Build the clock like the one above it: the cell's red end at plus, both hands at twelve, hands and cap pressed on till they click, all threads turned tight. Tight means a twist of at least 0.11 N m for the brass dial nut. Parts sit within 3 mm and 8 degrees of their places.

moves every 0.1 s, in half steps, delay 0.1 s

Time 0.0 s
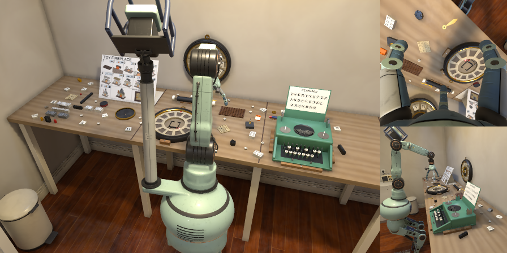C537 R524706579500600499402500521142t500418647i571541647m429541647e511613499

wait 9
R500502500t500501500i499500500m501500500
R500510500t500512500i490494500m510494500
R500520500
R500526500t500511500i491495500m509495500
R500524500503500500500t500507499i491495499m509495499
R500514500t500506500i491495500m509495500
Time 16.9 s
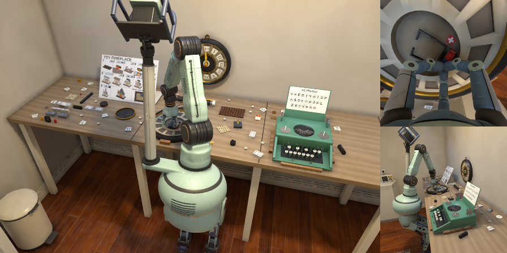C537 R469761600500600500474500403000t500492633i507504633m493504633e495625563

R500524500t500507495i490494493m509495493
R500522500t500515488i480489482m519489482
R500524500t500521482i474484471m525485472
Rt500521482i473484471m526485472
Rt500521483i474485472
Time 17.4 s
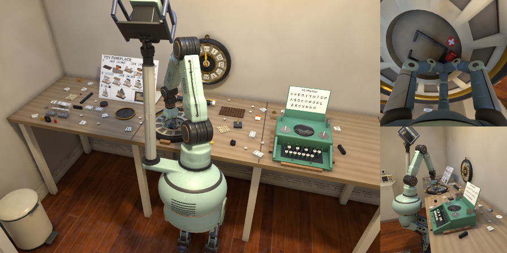C537 R469763600500600500474500403000t500494631i506503630m494503630e494626565

hold
hold
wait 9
R501520499
R501512499
R501500499
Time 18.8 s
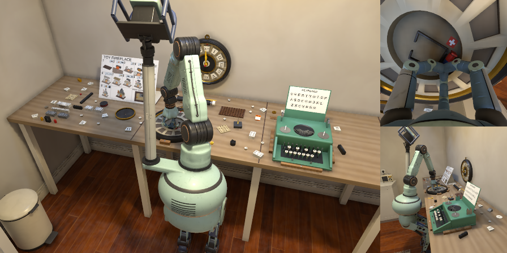C537 R469763600500600500474500403000t500495631i505504631m494504631e494626565

R501478499
R501456499i474484470
R500444497m526485471
R499444499m526485470
R499456501t500520481
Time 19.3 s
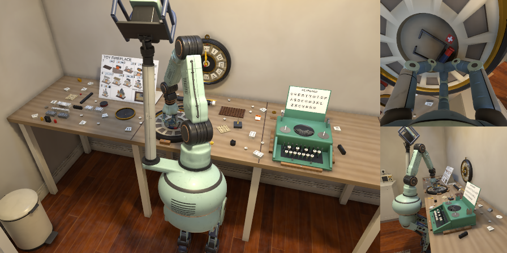C537 R469754600500600500474500403000t500495632i505503632m495503632e498621556

R500472500
Rt500517485i477487476m523487476
Rt500513488i481489481m519489481
R499500501t500509492i485492487m514492487
Rt500505495i490495492m509496492
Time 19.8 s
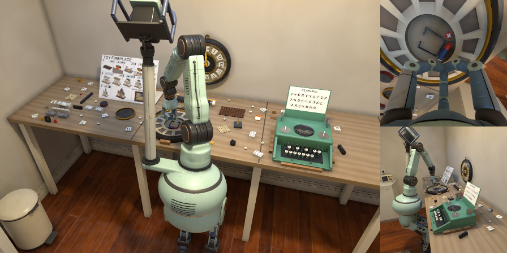C537 R469749600500600500474500403000t500495632i505503632m495503632e500619553

R500500500t500503497i493498495m506498495
Rt500494504i501503503m498502503
Rt500474515i524516517m476515517
Rt500445518i550530519m450530519
Rt500433511i555532513m445532513
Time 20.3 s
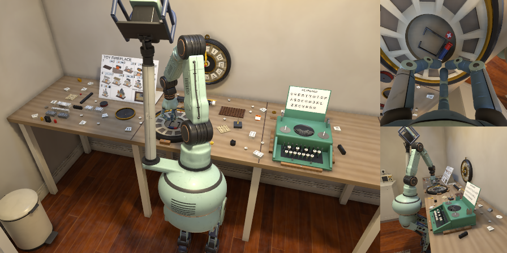C537 R469749600500600500474500403042t500470647i524516648m475515647e500619553

Rt500450501i545525501m459524502
Rt500472495i527515494m473515494
Ri513507495m487507495
hold
R503500500t500505500i497497499m503498499
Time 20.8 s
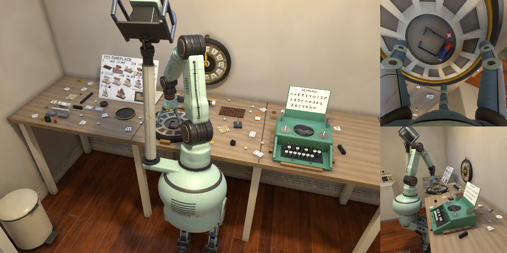C537 R469749600500600500474500403142t500418647i570542647m430541647e500619553

R518500501500508500500t500515500i490493500m509494500
R541500503500520500500t500513500m509494500
R574500508500536500500t500510499i492495499m509494499
R602498513501548499500t500506499i492495499m509495499
R621498514501556499500i491495500m509494500
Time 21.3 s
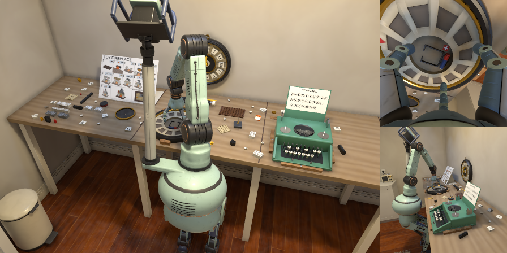C537 R480749601500600500456499410120t500432647i559535647m441534647e503619552

R629498513500560500500t500505500i491494500m510494500
R630500506500560500500t500506500i490494500m511494500
R630500503500560497500t500507500i491494500m510494500
R630498500500560497500t500508500i492495500m504498500
R630498500500562497500t500508500i496498500m504497500
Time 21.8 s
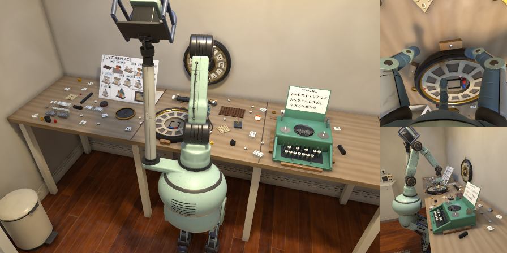C537 R514748603499600500415499447092t500441646i546526647m455526647e510618549

R632498502500562497500t500508500i497498500
R630500503500562497500t500500501i495497499m506497499
R629500505499560499500t500513499i478487495m522488495
R630498506499560499500t500506499i493496499m507496499
R630498506500562497500t500522496i481489495m519489495
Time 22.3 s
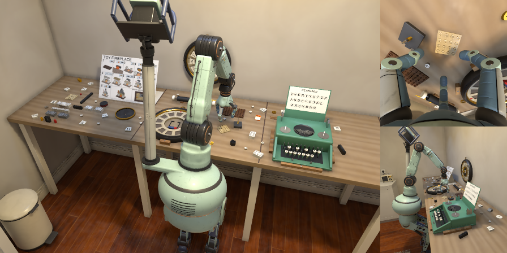C537 R549748604499600500400499501065t500453647i532518645m468519645e519620553

R629500508500562497500t500497500i512507502m488507502
R626500508500560497500t500494501m488507502
R615500505500552497500
R586500504501540499500m493504501
R555500502500526500500
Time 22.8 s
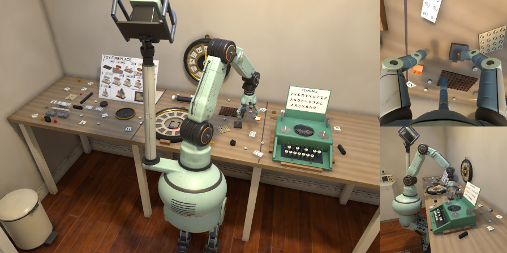C537 R581748606500600500414500552077t500453646i540523646m460523646e533627560

R526500502499514499500
R507500501
R500500500501500499500
R500500500
hold
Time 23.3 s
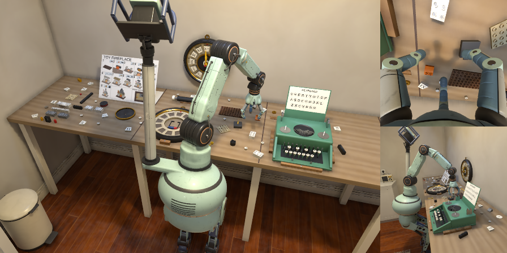C537 R586748606500600500419500559079t500452646i541524646m459524647e537630561

hold
R489500500500516500500
R477500501500536500500
R460500502500564500500
R445500501500588500500
R438500500501598501500
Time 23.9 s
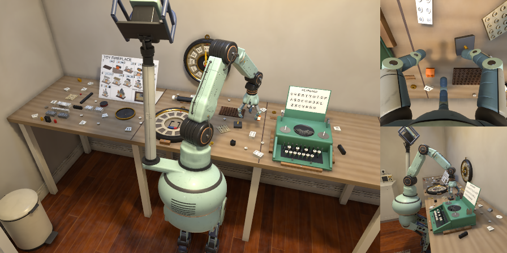C537 R582748607500600500438500579079t500452646i541524646m459524647e534628561

R441500500501596501500
R453500500500576503500
R472502501500550503500
R487500502500524500500
R496500499500508500500
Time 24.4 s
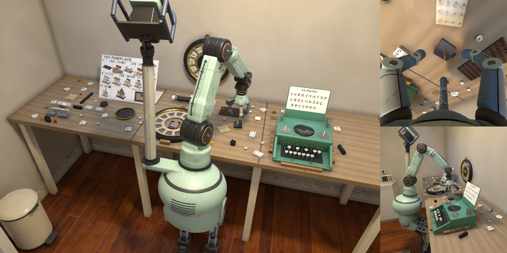C537 R568748607500600500508500600079t500452646i541524646m459524647e528625558

R499500499
hold
hold
R500506500500482500500
R500512503500464500500
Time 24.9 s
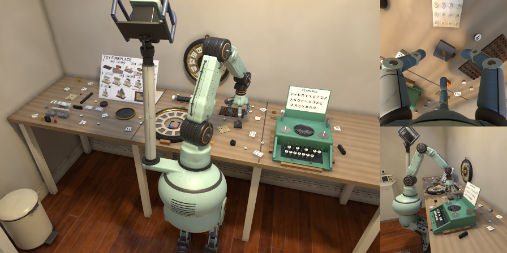C537 R568748607500600500510500600079t500452646i541524646m459524647e528625558

R500522503500438500500
R500530503500414500500
R500536503499402499500
R500536503499404499500t500501500i499500500m501499500
R499534501500424500500t500505500i494497500m506497500
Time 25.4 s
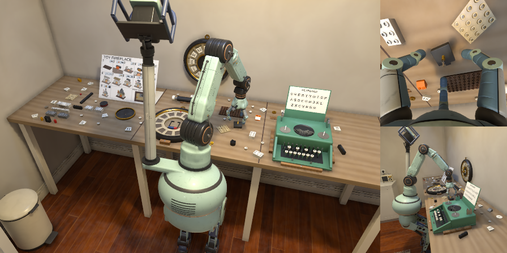C537 R568756607500600500436500577079t500452646i541524646m459524647e531628563

R499532501500448500500t500501500i499500500m501500500
R500528500501474499500t500504500i495497500m505497500
R500524500t500499500i501501500m498501500
R500516500500500500500
R500510500t500506500i495497500m505497500
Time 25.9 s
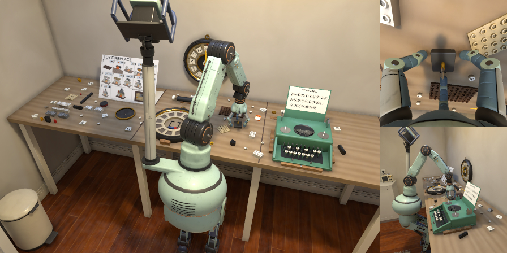C537 R568763607500600500419500559073t500455647i538522646m461522647e533632567

R501504501t500512500i490494500m510494500
R500502500t500512500
Rt500512500i490494500m511494500
R500500500t500501499i499499499m502499499
Rt500504498i494496498m506496498
Rt500505498i492495497m508495497
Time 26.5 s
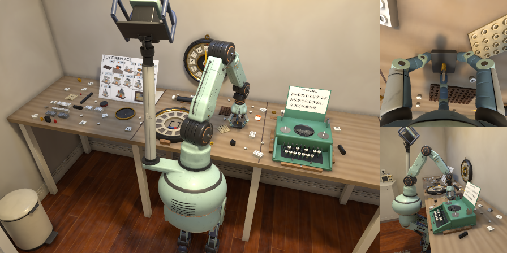C537 R568764607500600500419500559057t500464647i532519647m468519647e534632567

Ri493496498m507496498
hold
hold
R500488500
R500472500
R496454499
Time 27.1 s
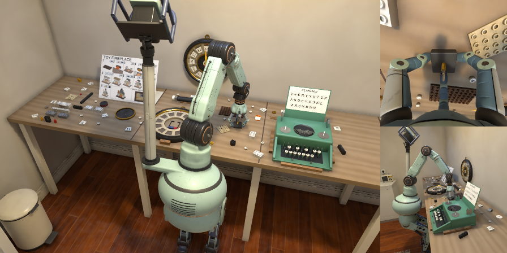C537 R568762608500600500419500559055t500464646i531518646m469518647e533631565

R487442499
R460450502500502500500
R429464503500504500500
R395482504499504501500
R374494504499506501500
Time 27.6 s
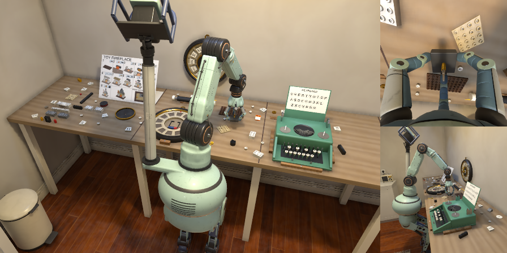C537 R559751608500600500420500561055t500464646i531518646m469518647e525624559

R367500505501508501500
R364500505501508501500i494495499m506495498
R364500505500506503500
R366502504500506503500
R363502504500506503500
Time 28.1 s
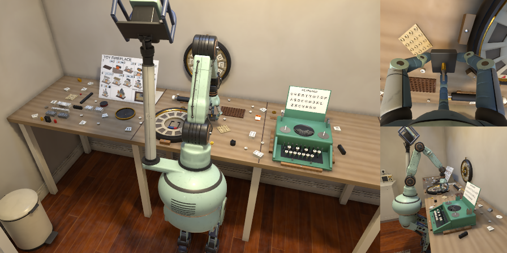C537 R525750609501600500424500565055t500464647i531518647m469518647e513620554

R366500504500506503500
R363500504499508504500
R369502504499508504500
R380506506500506503500
R395510504500504503500
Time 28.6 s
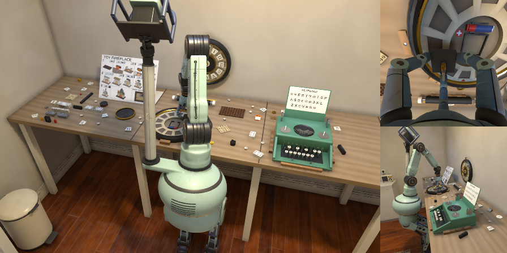C537 R489750609501600500429500570055t500464647i531518647m469518647e504620556

R429518503500504503500
R465526500
R486526501i495494498
R496518502
hold
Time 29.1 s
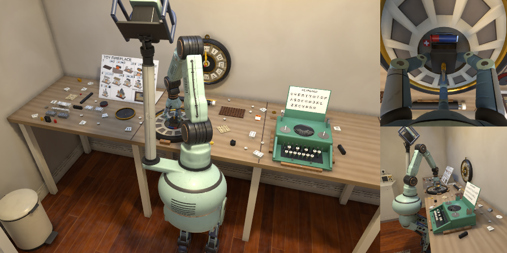C537 R473755610500600500431500572055t500464647i531518647m469518647e498624563

hold
R500500500
hold
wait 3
R500504500501500496500
R500510500504500493500
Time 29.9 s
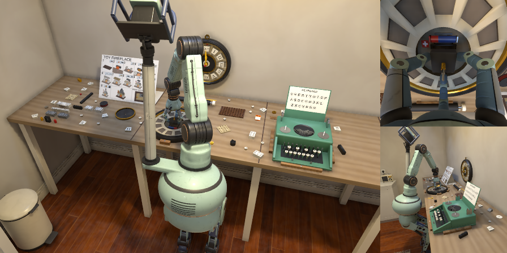C537 R473756610500600500431500572055t500464647i531517647m469518647e498624563

R500512500505500491500
R501510499504500493500
R501510499503500494500
R500510500501500496500
R497506500
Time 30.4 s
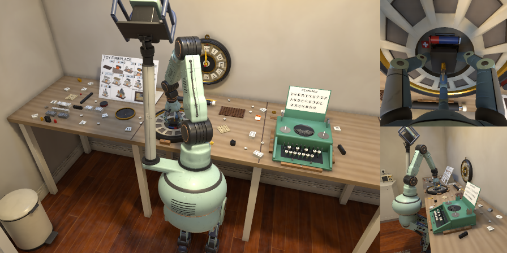C537 R473759610506600504431502572055t500464647i531517647m469518647e496625564

R496502499
R494500497
R496502496
R499504499497500506500
R503506500495500512500
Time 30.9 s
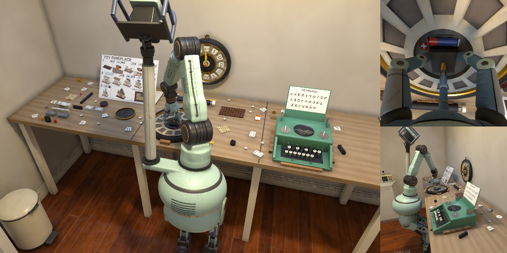C537 R472760610507600504431502572055t500464647i531518646m469518647e495626565

R504508501495500512500
R504506501496500507500
R501504501
hold
hold
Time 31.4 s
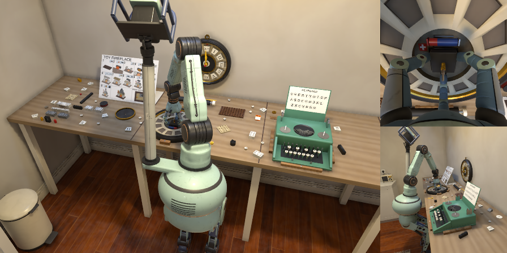C537 R473761610500600500431500572055t500464647i531517646m469518647e496626567

Rt500504499i496497499m504497499
Rt500501500i499499500m501499500
Rt500499500i501501500m499501500
Rt500497500i503502500m497502500
Rt500497500i504502500m496502500
Rm497502500
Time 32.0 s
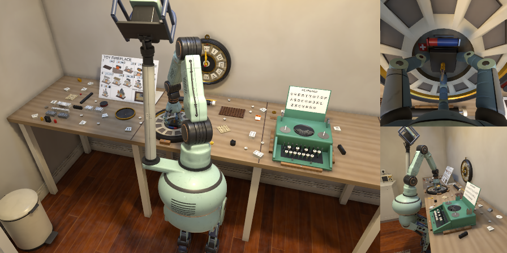C537 R473761610500600500431500572059t500461647i531518646m468518647e496626567

R500502500
Rm499501500
R500498500
R500486500i500501501
R500472500
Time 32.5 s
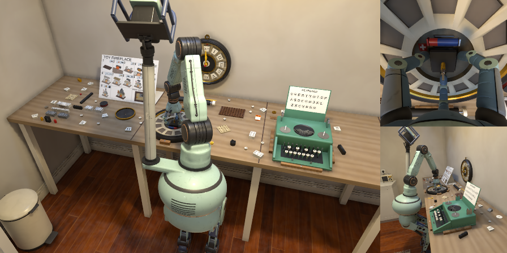C537 R473760610500600500431500572064t500460647i535520646m465520647e497626566

R501454499
R501442499
R500450500
R499464501
R499482501
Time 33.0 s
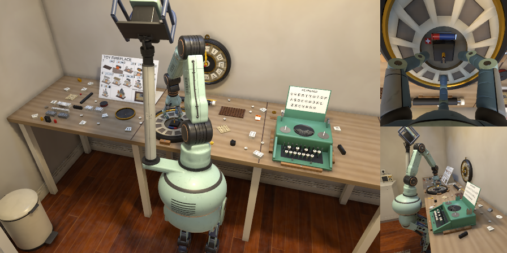C537 R473748610500600501430499572064t500460647i535520647m465520647e500621557

R500494500
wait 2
R500498500
R501492501
R506488514
R513486531506500500500t500506500i495497500m504498500
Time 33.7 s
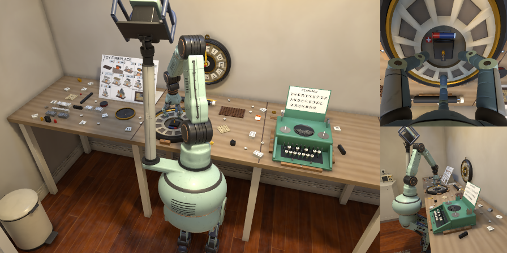C537 R473746610500600500431500572064t500460647i535520647m465520647e500621556

R522490561510498498500
R532496589517496496500m504497500
R541504609520494496500t500503499i497498499m503498499
R544506614521494495500t500506498i493495498m508496498
R544508617522494493500t500501500i499499500m502499500
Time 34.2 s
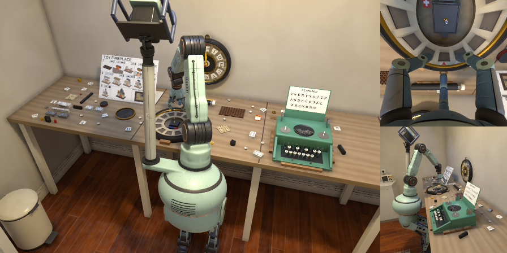C537 R480745629501599511429493570053t500466647i530518647m469518647e501623562

R543508616522496493500
R543510616522496493500t500497501i503502501
R544510617524494495500
R541512612524494495500
R539514602522494493500
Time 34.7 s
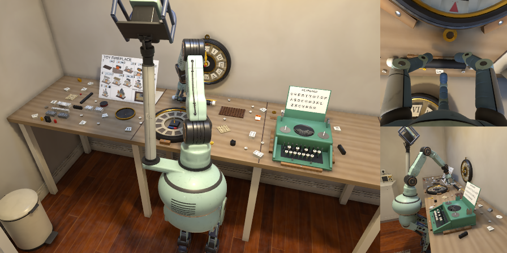C537 R493747664505595532424483563050t500466647i529517647m471516646e502635579

R535514589518496495500
R527516574514498497500
R518514552
R508512527504498498500
R503508508
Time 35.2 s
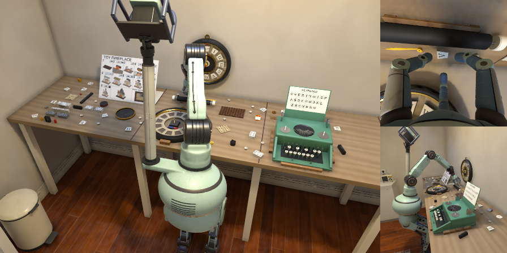C537 R500751684507590542422478559051t500466647i529517647m471517646e504644588

R501504501503500500500
hold
R500500500
hold
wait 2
R500506506
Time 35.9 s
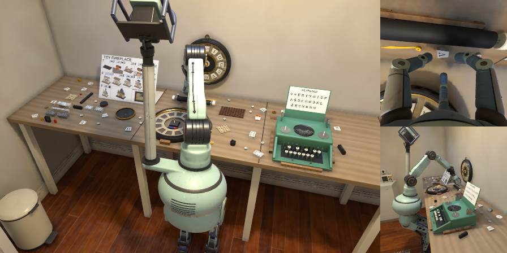C537 R500752684507590543422478558051t500466647i529517647m471517646e504644588

R500514511500498500500
R502522518
R502526521500496500500
R504526520
R505526518
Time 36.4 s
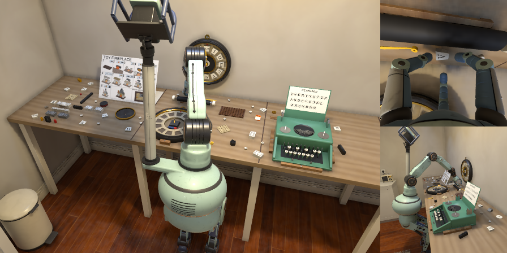C537 R500757688506590543421478557051t500466647i529517647m471517646e504648591

R504522517501500499500
R505520515
R505516515
R503514514
R503510511
